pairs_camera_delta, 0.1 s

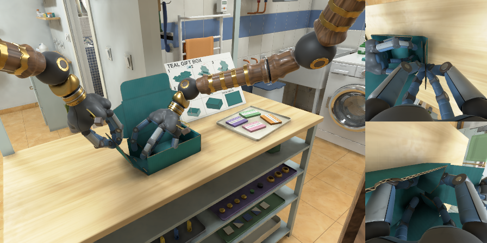R -131 115 853, -55 83 -7, -84 -54 4, 67, tips 0 -43 178, 44 -1 179, -1 43 178, -44 0 178. L -223 65 763, 36 70 62, -8 68 -73, 2, tips 0 10 177, 12 -1 177, 1 -12 178, -10 0 178. Base. Camera 1377, -4 -90 -44

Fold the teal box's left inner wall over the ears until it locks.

R: position x=+1 y=+4 z=+1 rotation rx=+0.4 ry=-0.4 rz=-0.3 grip=+7 thumb thumb_x=+0 thumb_y=-7 thumb_z=+2 index index_x=-2 index_y=-2 index_z=+0 middle middle_x=-1 middle_y=-1 middle_z=+0 ring ring_x=-3 ring_y=-2 ring_z=+1 | L: position x=+0 y=-1 z=+0 rotation rx=+0.0 ry=+0.0 rz=-0.1 grip=-2 thumb thumb_x=+0 thumb_y=-21 thumb_z=-15 index index_x=-27 index_y=+5 index_z=-19 middle middle_x=-7 middle_y=+28 middle_z=-20 ring ring_x=+32 ring_y=-1 ring_z=-25 | base forward=+0 left=+0 turn_left=+0.0
